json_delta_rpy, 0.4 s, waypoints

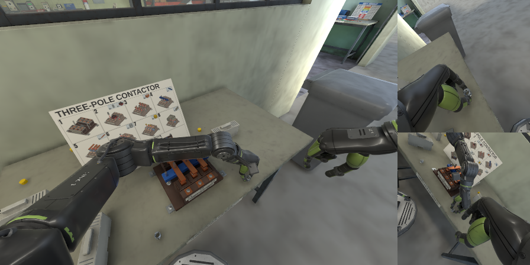R 336 -277 212, 0 0 -100, 43 90 0, 18, tips 15 24 124, 15 70 125, 6 44 74, -10 40 66, -21 39 60. L 409 -154 25, -18 -14 -97, -61 79 0, 5, tips 15 -32 124, 16 -60 125, 7 -44 67, -10 -41 59, -21 -40 54. Base. Camera 104 5 536, 72 7 -70, 9 -100 0

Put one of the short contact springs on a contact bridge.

{"right": {"position": {"x": 0.0, "y": 0.5, "z": 0.2}, "rotation": {"roll": -0.1, "pitch": 0.0, "yaw": 0.0}, "thumb": {"thumb_x": 0.1, "thumb_y": -0.1, "thumb_z": 0.0}, "index": {"index_x": -0.3, "index_y": -0.8, "index_z": -0.1}, "middle": {"middle_x": -0.4, "middle_y": 0.2, "middle_z": -0.4}, "ring": {"ring_x": 0.0, "ring_y": 0.1, "ring_z": 0.0}, "little": {"little_x": 0.3, "little_y": -0.1, "little_z": 0.0}}, "left": {"position": {"x": 10.9, "y": 59.9, "z": 54.4}, "grip": 0.00, "thumb": {"thumb_x": 1.0, "thumb_y": -7.6, "thumb_z": -2.0}, "index": {"index_x": 1.1, "index_y": 6.9, "index_z": -2.2}, "middle": {"middle_x": 0.0, "middle_y": 0.0, "middle_z": -2.0}, "ring": {"ring_x": -1.0, "ring_y": -1.0, "ring_z": -1.0}, "little": {"little_x": 0.4, "little_y": -0.1, "little_z": -0.3}}, "base": {"forward": 0.1, "left": 0.2, "turn_left": 0.0}}
